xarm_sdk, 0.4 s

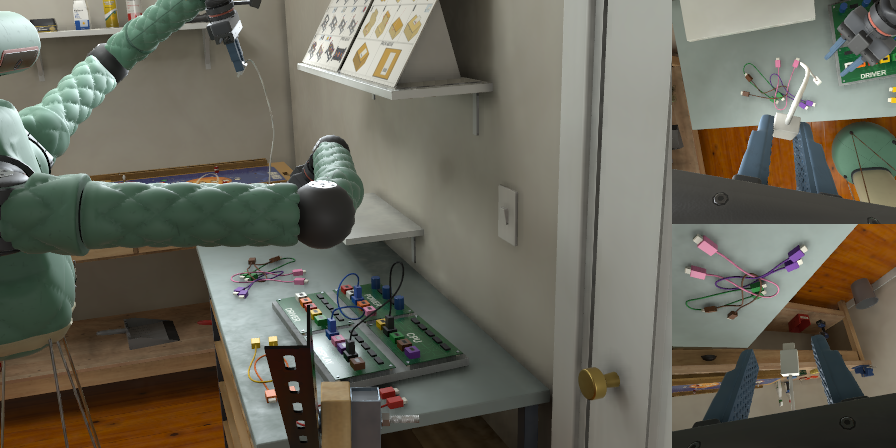R 699 255 258, -40 58 -71, -82 -57 0, 48. L 622 344 611, 27 13 -95, -37 -90 -23, 19. Base. Camera 262 -1561 745, 28 92 -28, 95 -31 -5
right.set_servo_cartesian([698.6, 254.7, 257.8, -179.7, 44.9, -55.3])
right.set_gripper_position(371)
left.set_servo_cartesian([622.4, 343.8, 611.0, -166.5, -11.4, -25.3])
left.set_gripper_position(146)
base.move(0.0, 0.0, 0.0)

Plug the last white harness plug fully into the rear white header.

right.set_servo_cartesian([684.8, 272.3, 252.0, -179.9, 44.9, -56.9])
left.set_servo_cartesian([622.9, 343.0, 611.1, -166.5, -11.4, -25.3])
left.set_gripper_position(0)
